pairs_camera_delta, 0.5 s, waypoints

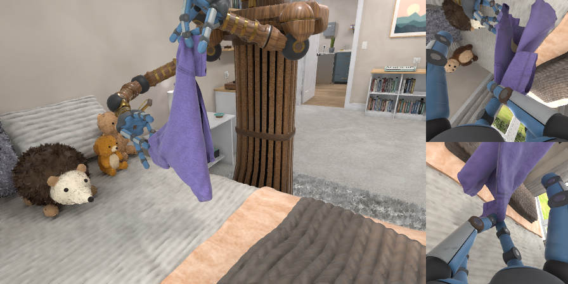R -241 8 931, 60 62 -51, -77 27 -58, 0, tips 0 -10 182, 116 0 177, 1 7 183, -115 0 177. L -82 -286 724, -54 82 19, 74 36 58, 0, tips 0 -15 171, 116 0 177, -21 9 167, -129 0 171. Base. Camera 618, -7 -93 -37

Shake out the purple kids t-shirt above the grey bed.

R: position x=-25 y=-40 z=+10 rotation rx=+5.0 ry=-4.2 rz=+12.0 thumb thumb_x=+0 thumb_y=+37 thumb_z=-27 index index_x=+0 index_y=+0 index_z=+0 middle middle_x=+0 middle_y=-52 middle_z=-41 ring ring_x=+0 ring_y=+0 ring_z=+0 | L: position x=+23 y=+22 z=-9 rotation rx=-1.0 ry=-4.8 rz=-4.1 thumb thumb_x=+0 thumb_y=-15 thumb_z=-12 index index_x=+0 index_y=+0 index_z=+0 middle middle_x=+20 middle_y=+24 middle_z=-20 ring ring_x=+0 ring_y=+0 ring_z=+0 | base forward=+0 left=+0 turn_left=+0.0
